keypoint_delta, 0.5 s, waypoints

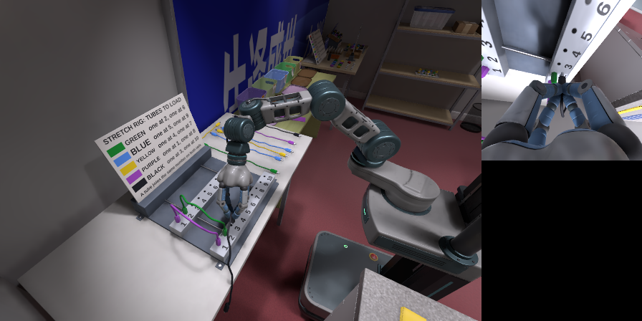R -20 589 425, -7 87 -48, 60 -35 -72, 5, tips 0 -9 157, 11 0 157, 0 14 159, -13 0 159. Base. Camera 1515, 1 66 75, 100 -1 0

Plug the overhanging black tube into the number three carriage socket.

R495509505501496495495500501t500505497i492500496m500490495r511500495 B500500500
